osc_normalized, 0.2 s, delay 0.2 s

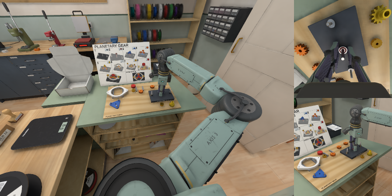R 700 -241 43, 0 0 -100, -90 43 0, 22. Camera 235 -20 490, 69 -18 -70, -25 -97 0

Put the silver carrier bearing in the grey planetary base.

[0.000, 0.000, 0.000, 0.000, 0.000, 0.000, 0.41]
